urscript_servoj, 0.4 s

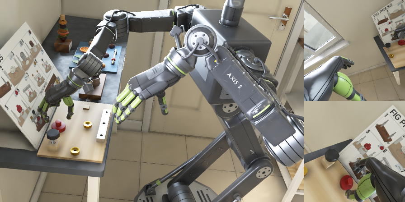R joints 83 11 -93 77 -132 71 -107, 591 21 66, 1 -2 -100, 100 3 1, 56, tips 15 11 124, 24 82 125, 6 82 125, -10 40 66, -22 39 59. L joints 100 79 -61 117 87 -94 36, 407 359 325, 0 -1 -100, -100 0 0, 96, tips 15 12 123, 21 -106 124, 4 -106 125, -13 -107 122, -28 -104 102. Torso joints 433. Base. Camera 613 987 806, -28 -78 -56, -96 26 13
servoj([1.4547, 0.1842, -1.6294, 1.3522, -2.2977, 1.2418, -1.8635]) # right
rq_move(106) # right
set_thumb([0.015, 0.011, 0.124]) # right
set_index([0.024, 0.082, 0.125]) # right
set_middle([0.006, 0.082, 0.125]) # right
set_ring([-0.010, 0.040, 0.066]) # right
set_little([-0.022, 0.039, 0.059]) # right
servoj([1.7409, 1.3828, -1.0573, 2.0344, 1.5140, -1.6442, 0.6298]) # left
rq_move(0) # left
set_thumb([0.015, 0.012, 0.123]) # left
set_index([0.021, -0.106, 0.124]) # left
set_middle([0.004, -0.106, 0.125]) # left
set_ring([-0.013, -0.107, 0.122]) # left
set_little([-0.028, -0.104, 0.102]) # left
set_torso([0.433])
set_base([0.000, 0.000, 0.0000])

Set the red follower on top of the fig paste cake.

servoj([1.4261, 0.1846, -1.6480, 1.3412, -2.3241, 1.2134, -1.8501]) # right
rq_move(137) # right
set_thumb([0.015, 0.019, 0.125]) # right
set_index([0.024, 0.075, 0.126]) # right
set_middle([0.006, 0.075, 0.126]) # right
set_ring([-0.010, 0.040, 0.065]) # right
set_base([0.000, 0.000, -0.0001])
